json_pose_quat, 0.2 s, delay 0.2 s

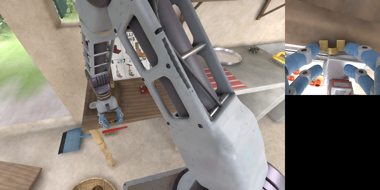R 676 248 20, -24 -5 -97, 20 -98 0, 35, tips 19 -26 147, 18 26 147, -18 25 146, -18 -24 147. Camera 309 173 568, 68 -15 -72, -21 -98 0
{"arm": {"position": [0.676, 0.248, 0.020], "rotation": [0.013, 0.987, 0.101, -0.124], "gripper": 0.035, "thumb": [0.019, -0.026, 0.147], "index": [0.018, 0.026, 0.147], "middle": [-0.018, 0.025, 0.146], "ring": [-0.018, -0.024, 0.147]}}

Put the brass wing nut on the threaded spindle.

{"arm": {"position": [0.676, 0.248, 0.044], "rotation": [0.013, 0.987, 0.101, -0.125], "gripper": 0.019, "thumb": [0.019, -0.021, 0.145], "index": [0.018, 0.020, 0.145], "middle": [-0.018, 0.021, 0.145], "ring": [-0.018, -0.019, 0.145]}}
